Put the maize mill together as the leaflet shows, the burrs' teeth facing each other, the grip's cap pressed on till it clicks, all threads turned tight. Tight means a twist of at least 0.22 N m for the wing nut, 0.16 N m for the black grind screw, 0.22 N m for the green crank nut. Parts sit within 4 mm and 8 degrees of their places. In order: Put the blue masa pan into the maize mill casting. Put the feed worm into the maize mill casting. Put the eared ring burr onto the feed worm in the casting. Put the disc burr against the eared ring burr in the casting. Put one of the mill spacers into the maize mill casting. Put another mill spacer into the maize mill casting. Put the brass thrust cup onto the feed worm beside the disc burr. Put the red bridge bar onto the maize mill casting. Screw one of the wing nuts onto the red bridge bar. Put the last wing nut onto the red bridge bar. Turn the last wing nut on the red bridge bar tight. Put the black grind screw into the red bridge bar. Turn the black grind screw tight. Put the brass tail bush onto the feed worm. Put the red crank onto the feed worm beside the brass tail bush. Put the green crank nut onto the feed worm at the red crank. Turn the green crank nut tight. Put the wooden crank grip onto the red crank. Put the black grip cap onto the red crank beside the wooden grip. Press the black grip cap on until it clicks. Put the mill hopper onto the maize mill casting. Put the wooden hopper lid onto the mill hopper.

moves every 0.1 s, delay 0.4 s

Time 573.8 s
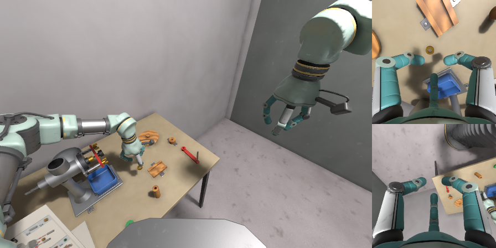C540 R568566328499600500400499508038t500473646i524513647m476514646e617504276 L438650356500600499561500421042t500529632i525486633m475486633e394558309

hold
hold
hold
hold
hold
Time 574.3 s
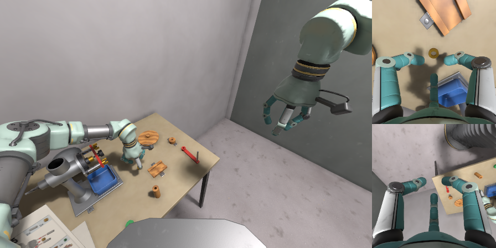C540 R568566328499600500400499508038t500473646i524513647m476514646e617504276 L436657358500600500557500417042t500529632i525486633m475486633e397565310

hold
L500510499
L500521499501500499500
L500530499
L500531499
L500525499
L500518499
L500509499
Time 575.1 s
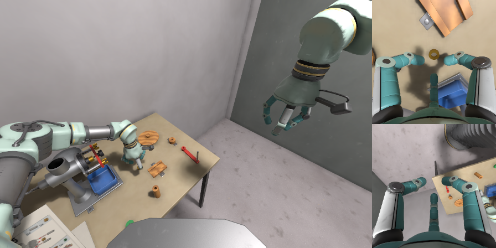C540 R568566328499600500400499508038t500473646i524513647m476514646e617504276 L436660358500600500556500417042t500529632i525486633m475486633e397567310

L500504499
hold
hold
Lt500495501i496502500m504502500
Lt500494501i495503500
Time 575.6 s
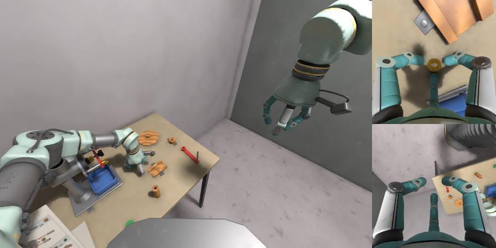C540 R568566328499600500400499508038t500473646i524513647m476514646e617504276 L436671358500600500556500417042t500529632i525486633m475486633e400573310

Lt500495500m504503500
Lt500496500i495503500m504502500
Li495503500m504502500
Lt500497500m504502500
Lt500497500i496503500m504502500
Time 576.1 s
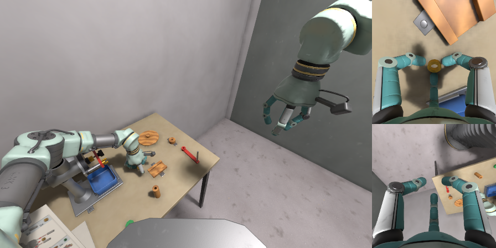C540 R568566328499600500400499508038t500473646i524513647m476514646e617504276 L436671359500600501556500417035t500525633i522487633m478487633e400574310

Lt500497500i496503500m504503500
Lt500500499i498501499m502501499
Lt500497497i494503496m506503496
Lt500493495i490505492m510506493
Lt500492495i489506492m511506492
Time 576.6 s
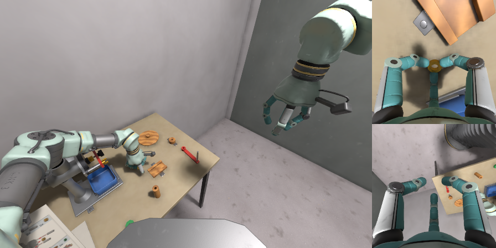C540 R568566328499600500400499508038t500473646i524513647m476514646e617504276 L436671359501600501556500417024t500521633i516491633m482490633e400574310

L500498499t500493496m510506493
hold
hold
hold
L500484499
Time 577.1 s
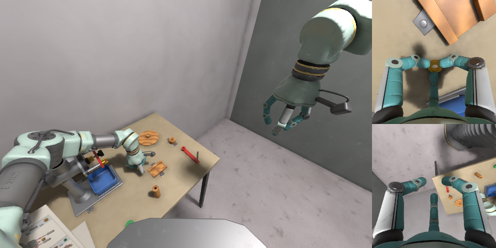C540 R568566328499600500400499508038t500473646i524513647m476514646e617504276 L436671358500600500556500417022t500520631i515491632m484491632e400574310

L500468499501499499500
L500449501503497496500
L500437503506495493500
L499431505510493489500
L500429506512492486500
L500429507513491484500
L500429508513491483500
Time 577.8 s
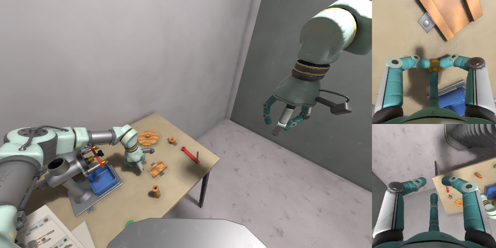C540 R568566328499600500400499508038t500473646i524513647m476514646e617504276 L436663358502600502557500418022t500520631i515491632m484491632e397569309

L500429508513491483500
L500429508513491482500
L501429508512492482500
L501429508512492481500
L501430508511492481500
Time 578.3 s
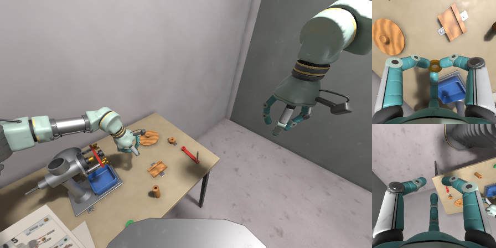C540 R568566328499600500400499508038t500473646i524513647m476514646e617504276 L437634362520596519567501425022t500520631i515491632m484491632e382556299

L501432508511492481500
L501441507509494484500
L501454504507496487500e494493490
L501472502505498492500e497495495
hold
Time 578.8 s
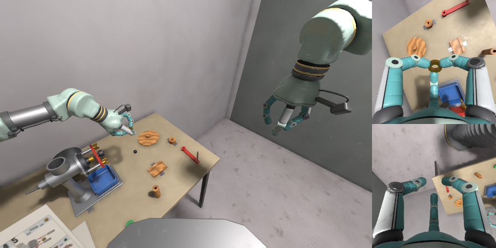C540 R568566328499600500400499508038t500473646i524513647m476514646e617504276 L438604367540583539575495434022t500520631i515491632m483491632e372551287

hold
Li491507494m510507493
L500499499
hold
B499501500
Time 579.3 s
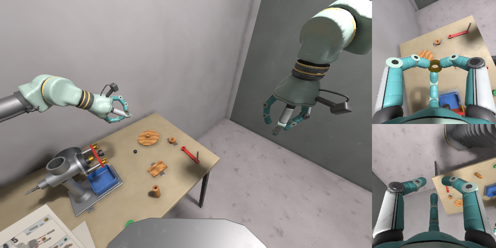C540 R568566328500600500400500508038t500473646i524513647m476514646e617504277 L438586370551570550578488438022t500520631i515491632m483491632e369549282

B495506500
B488512500
B481519500
B475525500
B470531500
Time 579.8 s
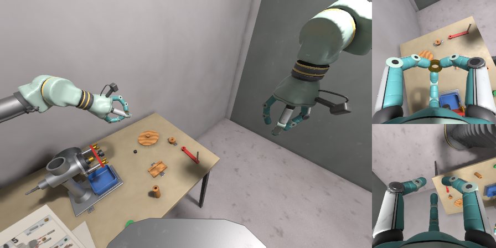C540 R568567328499600500400499508038t500473646i524513647m476514646e617504276 L438586370551570550578488438022t500520631i515492632m484491632e368549282

B464536501
B460541501
B456545501
B454548500
B451550500
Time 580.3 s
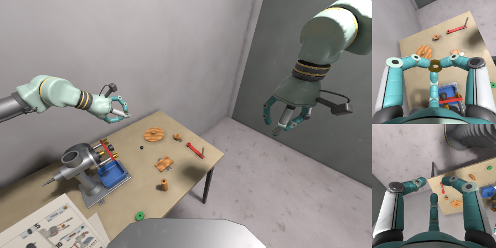C540 R568566327499600500400499508038t500473646i524513647m476514646e617504275 L438586369551570550578488438022t500520631i515492632m484491632e367549280

B449551500
B448552501
B449552501
B450551501
L501499500 B451550500
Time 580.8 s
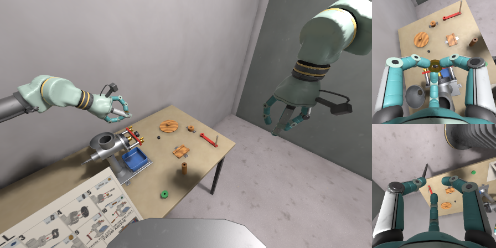C540 R568567328499600500400499508038t500473646i524513647m476514646e617504276 L438586369551570550578488438022t500520631i515492632m484491632e368549281

B454547500
B458544500
B462539501
B466534501
B471529501
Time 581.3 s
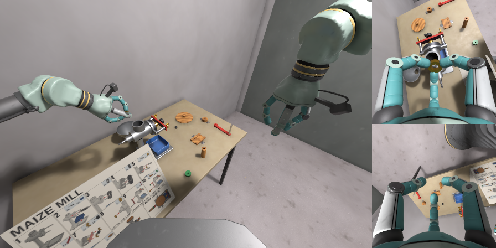C540 R568566328500600500400500508038t500473646i524513647m476514646e618504277 L438586370551570550578488438022t500520631i515492632m484491632e369549282

B477523500
B484517500
B490510500
hold
hold
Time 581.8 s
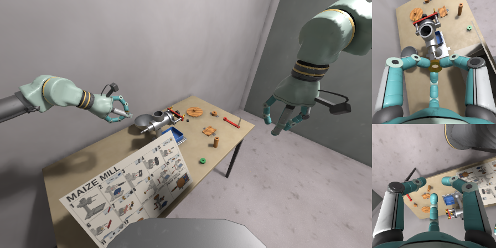C540 R569566328500600500400500508038t500473646i524513647m476514646e618504277 L439586370551570550578488438022t500520631i515492632m484491632e370549283

hold
hold
hold
L499499497
L500505499502499496500
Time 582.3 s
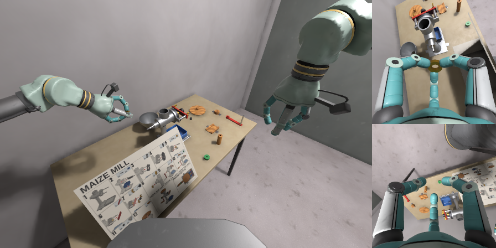C540 R569567329500600500400500508038t500473646i524513647m476514646e618504277 L439586370551570550578488438022t500520631i515492632m484491632e370549283

L501513502504498493500
L502522505506496488500
R501500500 L503528506507496484500
L503531506508495481500
L502533506509496480500t500493497m510508492
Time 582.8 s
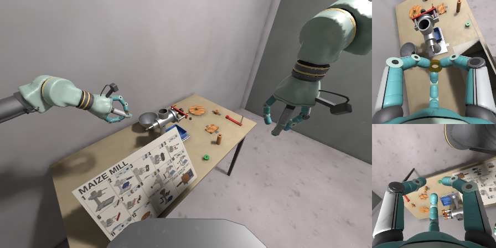C540 R568566328500600500400500508038t500473646i524513647m476514646e618504277 L439586370551570550578487438022t500520631i515492632m484491632e369550282

L502532507509496480500
L502533507509496480500
L504533508508496480500
L503534508508496480500e515567491
L503534508508497480500
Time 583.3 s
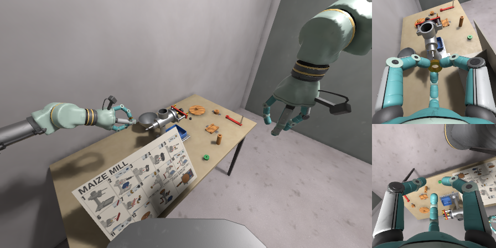C540 R568567328499600500400499508038t500473646i524513647m476514646e617504276 L440598373562551559577476441022t500520632i515492632m484491632e366561278

L502534508508497480500
L504534509508498480500
L506532512508498481500e555580495
L512524514506499485500e553561504
L515514515504499491500e542538511
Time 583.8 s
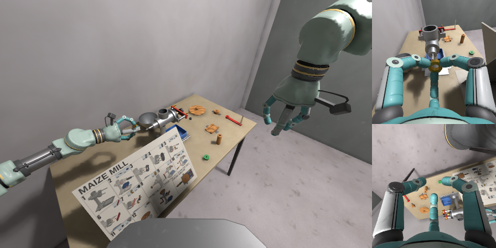C540 R568567328499600500400499508038t500473646i524513647m476514646e617504277 L441611377570525567570461441022t500521632i515492632m483491632e370585274

L513504512e524515512
hold
hold
hold
hold
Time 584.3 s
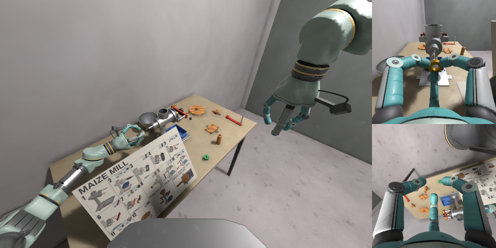C540 R568567328499600500400499508038t500473646i524513647m476514646e617504277 L445623383572501569560450438022t500521632i515492632m483491632e389614273

hold
hold
hold
hold
L501498499
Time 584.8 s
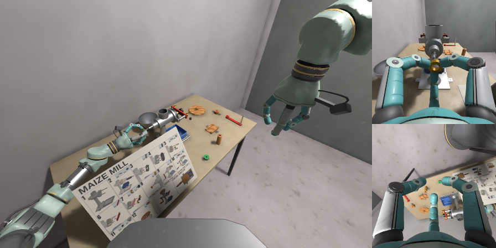C540 R568567328500600500400499508038t500473646i524513647m476514646e617504277 L446623384572500570560450438022t500521632i515492632m483491632e392615274

Li492507494
hold
hold
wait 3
L505499506499500501500
L510499513
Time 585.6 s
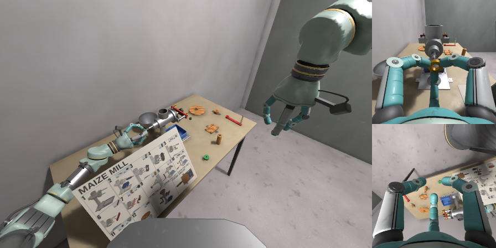C540 R568567328499600500400499508038t500473646i524513647m476514646e617504277 L447623385572500570560450438022t500521632i515492632m483492631e391615274

L515499518499500501500
R501499499 L516499517
L512499511
hold
hold
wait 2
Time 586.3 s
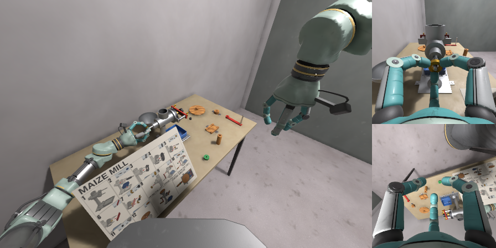C540 R568567328499600500400500508038t500473646i524513647m476514646e617504277 L451624390572501569561450438022t500521632i515492632m483492631e395614280

hold
hold
L501498500
L502498500
L503498501
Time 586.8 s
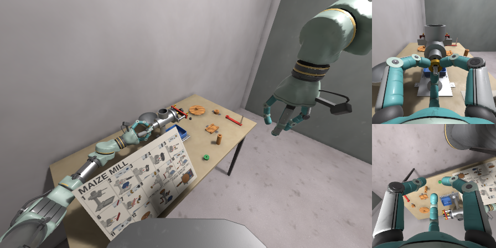C540 R568567328499600500400499508038t500473646i524513647m476514646e617504276 L452624391572501570561450438022t500521632i515492632m483492631e396614281

L504498502
L504498503
L504498503
L504499503
L504498503
L504498503
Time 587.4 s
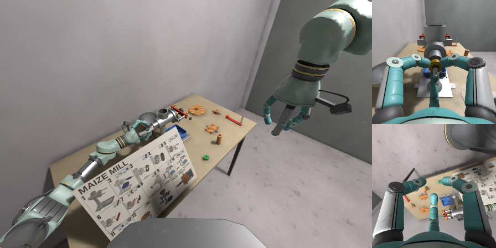C540 R568567328499600500400499508038t500473646i524513647m476514646e617504276 L453624392572501570561450438022t500521632i515492632m483492631e397614282

L503498502
hold
hold
hold
hold
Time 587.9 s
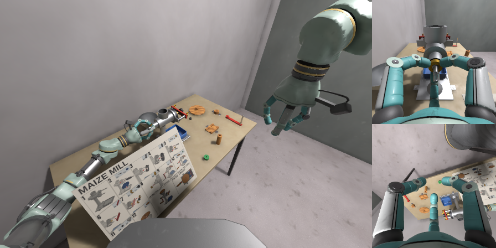C540 R568567328499600500400499508038t500473646i524513647m476514646e617504276 L455624394572501570561450438022t500521632i515492632m483492631e399614283

Lt500496498i496504498m505504497
L502498500t500500501i499500500m501500500
Lt500502500i501499500m499499500
L503498501t500503500i503498500m497499500
Lt500504500i504498500m497498499
L502498500t500509502i509495500m493496500
L496498494t500510503m493495501
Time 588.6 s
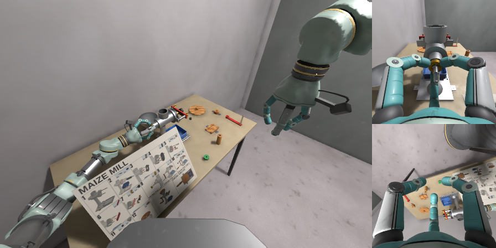C540 R568567328499600500400499508038t500473646i524513647m476514646e617504277 L455624394572501570561450438023t500521632i515492632m483491632e399614284

L489498486t500511504m495496501
L478499477t500503501i502498501m498498501
L472498471t500498500
L472498472t500496499
L478498478
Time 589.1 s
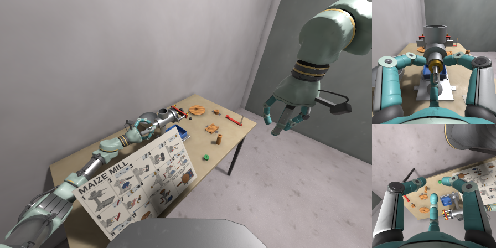C540 R568567328499600500400499508038t500473646i524513647m476514646e617504276 L455624394572501570561450438040t500530633i524487632m476487632e399614284

L487499487
hold
hold
hold
L500498498
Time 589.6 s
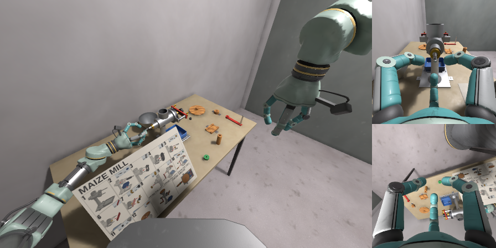C540 R568566328499600500400499508038t500473646i524513647m476514646e618504277 L444624384572501570561450438042t500529633i525486633m475486632e391614274

hold
L500498498
L499495498498500500500t500501500i501499500m499499500
L496488497493500501500
L492480494487500502500
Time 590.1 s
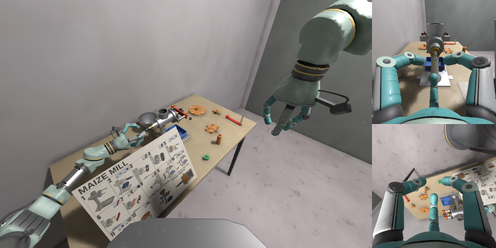C540 R568567328499600500400499508038t500473646i524513647m476514646e617504276 L444624383572501570561450438042t500529633i525486633m475486632e389614273

L488472491482499503500
L485468489479498503500
L483466489477497503500
L483466489476497503500
L483465489476496503500
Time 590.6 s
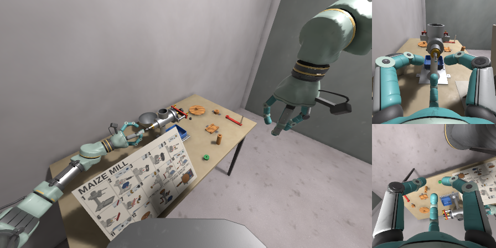C540 R568567328499600500400499508038t500473646i524513647m476514646e617504276 L442620382572509569562445443044t500530633i526485633m474485633e385609273

L484466489476495503500
L484466489477494503500
L484466489477493504500
L484465489477492504500
L484465489477491505500e499461506
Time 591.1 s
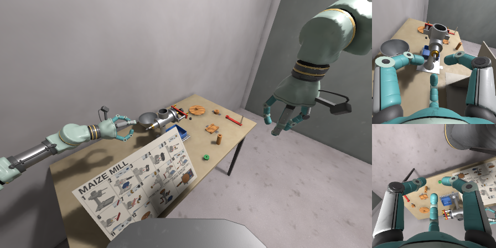C540 R568567328500600500400500508038t500473646i524513647m476514646e617504277 L435607378568534565566433466044t500530633i526485633m474485633e369580275

L484466490478491505500
L486468491480491505500
L489473492484493504500
L493481494489495503500
L497489496494497502500
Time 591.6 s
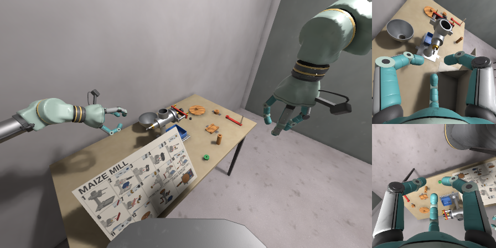C540 R568566328500600500400500508038t500473646i524513647m476514646e617504277 L428594373558558556572431497044t500530633i526485633m474485633e365560275

hold
hold
hold
hold
hold
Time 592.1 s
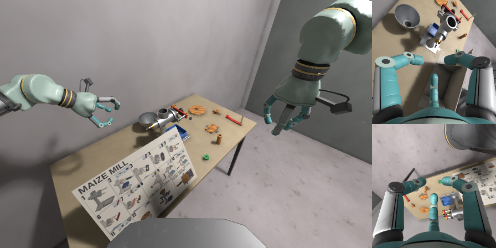C540 R568566328500600500400500508038t500473646i524513647m476514646e617504276 L423586371551571549575436516044t500530633i526485633m474485633e366550277

hold
L502499499
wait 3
B501499499
B506496493
B515491481
B525484466
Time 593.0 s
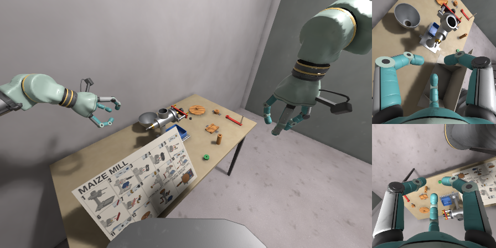C540 R568566328500600500400500508038t500473646i524513647m476514646e617504276 L424586371550571549575436516044t500530633i526485633m474485633e366550278

B534478454
B542472445
B547469439
B548467436
B546468437
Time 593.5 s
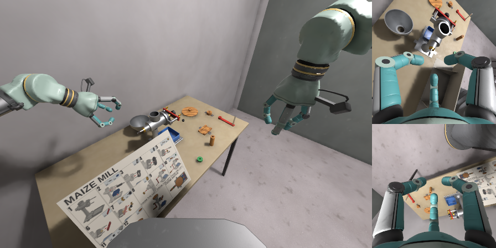C540 R569566329500600500400500508038t500473646i524513647m476514646e617504279 L425586372551571549575435515044t500530633i526485633m474485633e366550276

B543471441
B537476449
B529481460
B519487474
B510494488
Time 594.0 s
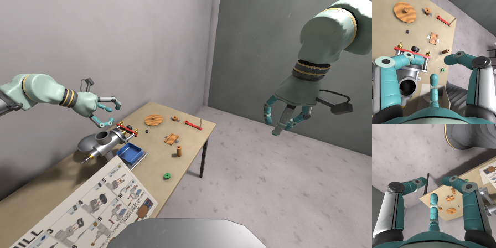C540 R568567327499600500400499508038t500473646i524513647m476514646e615504275 L424586370550572548575436516044t500530633i526485633m474485633e363550271

B506500493
B511503488
B521505476
L501502505 B532506466
B540506458
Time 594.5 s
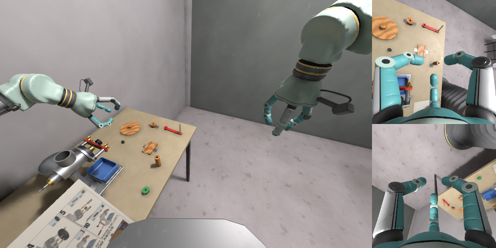C540 R568567327499600500400499508038t500473646i524513647m476514646e616504274 L423585370550572549576436516044t500530633i526485633m474485633e364550275

B546506452
B550507447
B552508445
B551508445
B548507448
